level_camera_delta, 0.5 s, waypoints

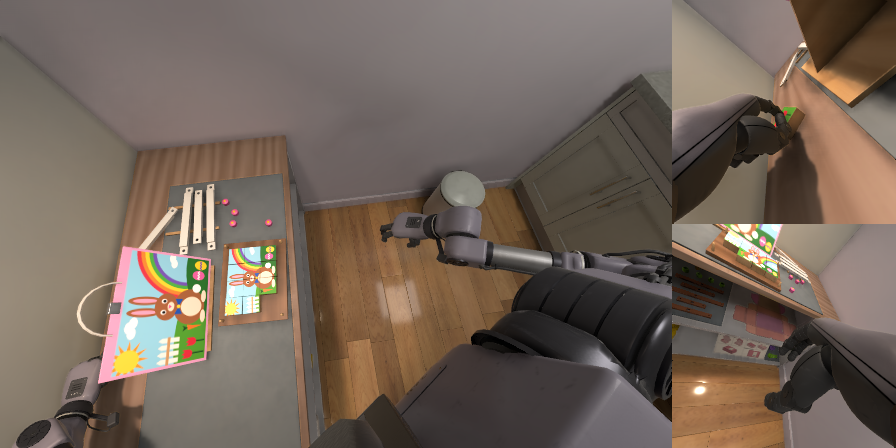R 191 732 230, 0 100 0, -94 0 33, 60, tips 15 9 124, 24 84 125, 5 84 125, -11 40 66, -27 38 59. L -642 815 -107, -25 93 27, 14 31 -94, 0, tips 33 -78 94, 27 -112 120, 5 -40 64, -11 -37 58, -27 -36 54. Base. Head -39 69. Camera 828, 0 93 36, 100 0 0

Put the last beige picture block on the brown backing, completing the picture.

R500500500500500500501t500500500i500500500m500500500r500500500l500500500 L512502427499500500500t500499499i499507503m500500500r500500501l500500500 B500500500
